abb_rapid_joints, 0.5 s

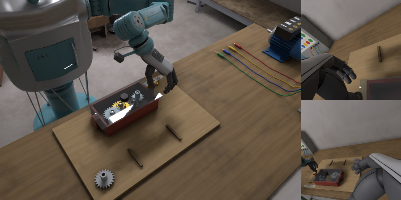R joints 99 63 -20 117 -69 91 -92, 436 -204 294, -12 82 -56, 98 0 -21, 96, tips 15 -12 123, 21 106 124, 4 106 125. L joints 116 36 -80 97 60 -108 90, 628 222 93, 0 0 -100, -78 -62 0, 30, tips 15 -26 124, 24 -71 125, 6 -71 125. Torso joints 128. Camera 1074 -132 655, -55 39 -74, 56 83 3
T_ROB_R: MoveAbsJ [98.9,62.7,-20.4,116.8,-69.0,90.5,-92.3], vmax, fine, tool0;
T_ROB_R: g_MoveTo 96.0;
T_ROB_R: Set_thumb [15.0,-12.0,123.1];
T_ROB_R: Set_index [21.2,105.6,124.3];
T_ROB_R: Set_middle [4.0,106.3,125.3];
T_ROB_L: MoveAbsJ [116.4,36.1,-79.7,97.2,60.4,-107.8,90.4], vmax, fine, tool0;
T_ROB_L: g_MoveTo 30.1;
T_ROB_L: Set_thumb [15.3,-26.0,123.7];
T_ROB_L: Set_index [23.7,-70.9,125.4];
T_ROB_L: Set_middle [6.0,-71.3,125.4];
Set_torso [127.8];

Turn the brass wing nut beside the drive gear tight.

T_ROB_R: MoveAbsJ [99.1,62.6,-20.4,116.8,-68.9,90.6,-92.3], vmax, fine, tool0;
T_ROB_L: MoveAbsJ [118.9,34.4,-83.0,97.8,63.0,-109.9,97.5], vmax, fine, tool0;
T_ROB_L: g_MoveTo 36.1;
T_ROB_L: Set_thumb [17.5,-19.7,125.0];
T_ROB_L: Set_index [23.6,-70.7,125.3];
T_ROB_L: Set_middle [6.0,-71.0,125.5];
